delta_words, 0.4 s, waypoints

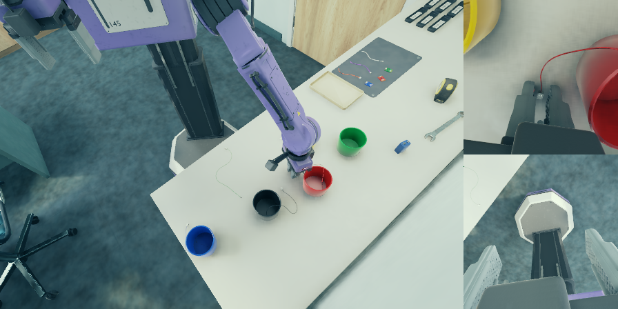R -370 287 422, 0 100 0, -100 0 -1, 94. L 104 722 346, 0 100 0, 32 0 -95, 16. Camera 735, -11 86 50, 99 13 0

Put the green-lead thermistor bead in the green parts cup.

R left 1 L left 1 up 46 away 1 tipaway 0
